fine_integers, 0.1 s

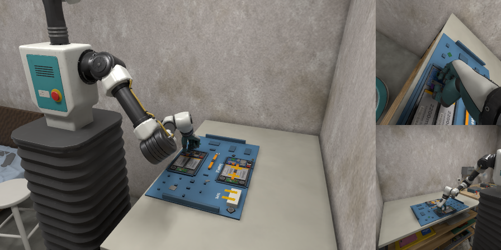R 309 -371 21, -15 2 -99, 99 -7 -15, 6, tips 18 32 106, 18 62 108, 7 44 74, -10 40 66, -21 39 60. Base. Camera -761 -780 682, 86 32 -40, 36 -93 0
30923,-37105,2131,-22087,-20587,1485,591,1760,3207,10616,1783,6222,10761,652,4372,7403,-1015,4004,6589,-2128,3881,5951,0,0,0

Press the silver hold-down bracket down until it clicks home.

29652,-37445,2099,-22393,-20860,1136,636,1757,3167,10639,1755,6228,10750,645,4395,7380,-1021,3995,6593,-2093,3886,5951,-8,8,0
